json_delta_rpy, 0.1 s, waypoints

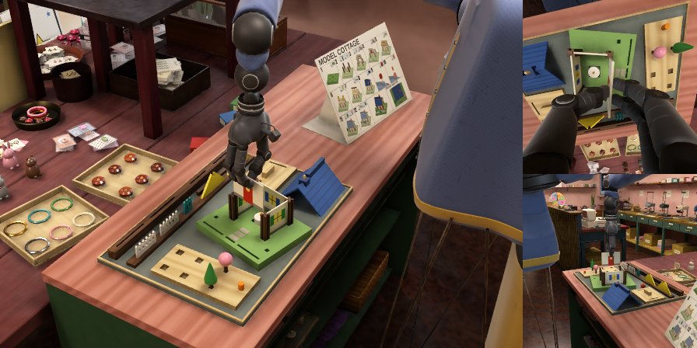R 560 64 191, 2 5 -100, 44 90 5, 0, tips 0 -9 176, 15 11 177, -15 11 178. Camera 94 1303 1107, 27 -78 -57, -94 -33 0

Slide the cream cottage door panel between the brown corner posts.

{"arm": {"position": {"x": -0.7, "y": -1.9, "z": -5.1}, "rotation": {"roll": -0.3, "pitch": -0.1, "yaw": 0.0}, "thumb": {"thumb_x": 0.0, "thumb_y": 19.7, "thumb_z": -10.6}, "index": {"index_x": 0.0, "index_y": -15.2, "index_z": -7.0}, "middle": {"middle_x": 0.0, "middle_y": -16.3, "middle_z": -7.3}}}
